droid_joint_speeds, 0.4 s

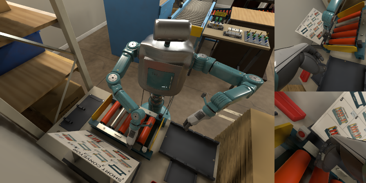R joints 84 12 -96 71 42 -69 82, 623 -55 71, 2 0 -100, 99 -17 2, 4, tips 18 33 106, 18 60 108, 7 45 71. L joints 102 68 -87 114 93 -58 2, 479 241 247, 0 -1 -100, -71 70 -1, 20, tips 15 -29 125, 21 -64 125, 4 -64 125. Torso joints 306. Base. Camera 897 58 941, -62 -20 -76, -31 95 1

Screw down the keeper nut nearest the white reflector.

[0.00, 0.00, 0.00, 0.00, 0.00, 0.00, 0.00, 0.96, -0.031, 0.005, 0.000, 0.027, -0.011, 0.000, 0.000, 0.000, 0.000, 0.00, 0.00, 0.00, 0.00, 0.00, 0.00, 0.00, 0.79, 0.000, 0.000, 0.000, 0.000, 0.000, 0.000, 0.000, 0.000, 0.000, 0.000, 0.000, 0.000, 0.000]
